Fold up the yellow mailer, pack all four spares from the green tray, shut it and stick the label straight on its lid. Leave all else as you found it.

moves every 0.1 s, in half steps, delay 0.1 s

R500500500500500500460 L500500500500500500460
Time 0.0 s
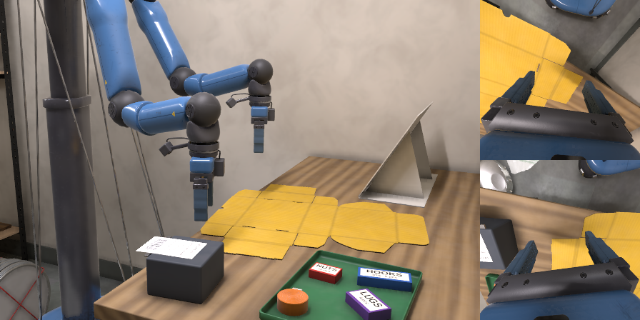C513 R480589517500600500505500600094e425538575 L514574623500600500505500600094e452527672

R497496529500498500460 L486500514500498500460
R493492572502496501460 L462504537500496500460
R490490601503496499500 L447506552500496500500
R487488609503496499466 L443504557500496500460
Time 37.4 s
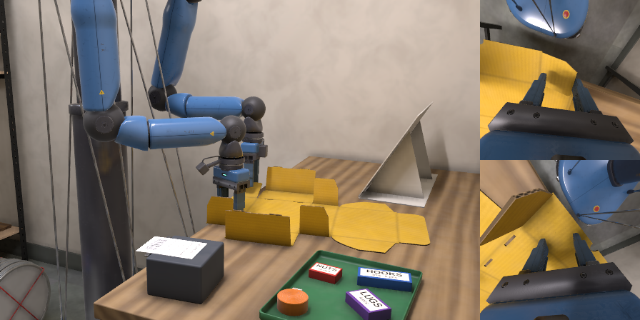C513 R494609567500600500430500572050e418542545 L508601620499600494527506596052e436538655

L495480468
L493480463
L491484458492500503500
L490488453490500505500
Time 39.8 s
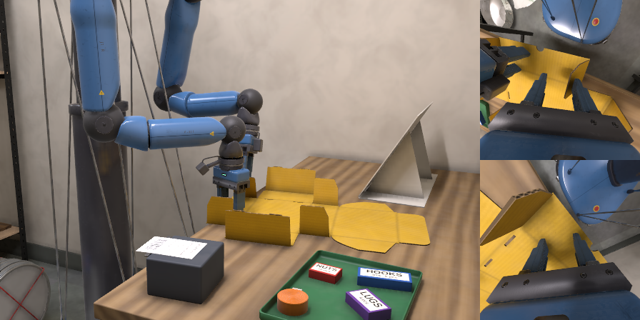C513 R494609567500600500430500572050e418542545 L503592601494597477526524593050e440539658

R501496498 L515462543515500495500
R507484498500498500540 L508464540515500495460
R537476498500490500540 L481482531512500492460
R569476495501480498540 L455500521509500488460
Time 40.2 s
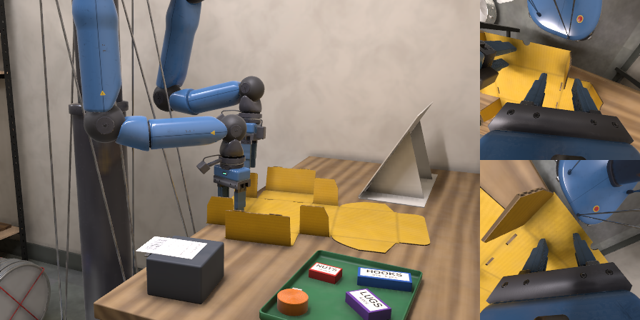C513 R496607567499600500429500571050e421543546 L505584610498599488527512596050e437538660

R582476494500476500540 L444508517507500488500
R587478493498476499531 L445510515507500488500
R582482494498474499500 L449514514506498490462
R571486494500474500500 L456518513506498491500
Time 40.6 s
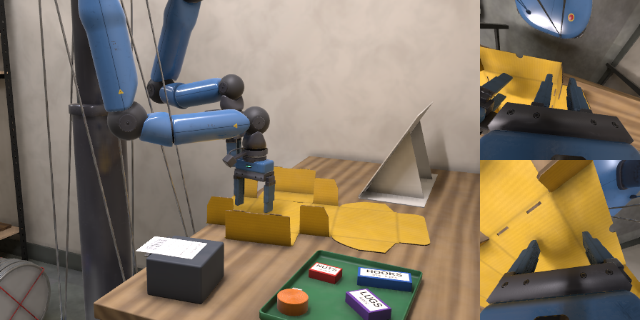C513 R514602565500600500418500557094e438540549 L493586614508600494528503596016e433531676

R545500496500474500500 L474528507503500493500
R519516497500472500500 L493540502
R505524498500472500500 L503546499
R500524500501474498500 L505542498
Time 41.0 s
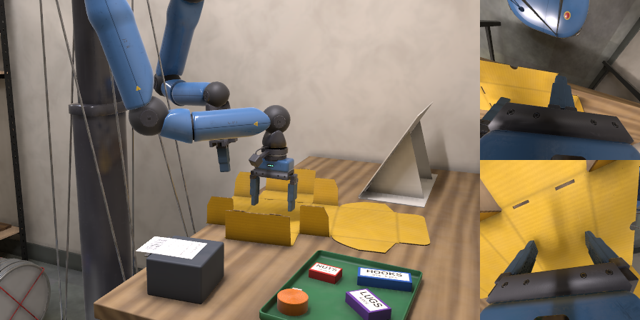C513 R522603565499600500407499538094e444539550 L489593616512599496527500596000e435529682

R498518499501482498500 L503528497
R500508500500492500500 L503512499
hold
L500502500
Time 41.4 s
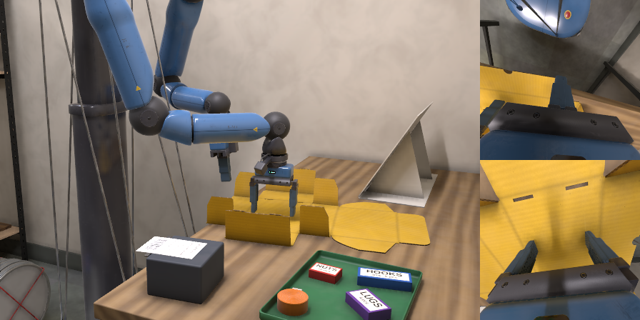C513 R522606565500600500404500527094e444539550 L490598615512599496527500596000e435530681

hold
hold
R498514499 L503500499
R500528500 L505500498
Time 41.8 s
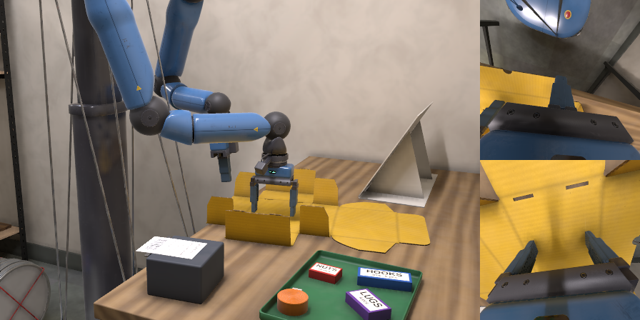C513 R522606565500600500404500527094e444539550 L489598615512599496527501596000e435530681

R500532500 L507500498
R500528500 L507500498
R498530499 L514502497
L524500494
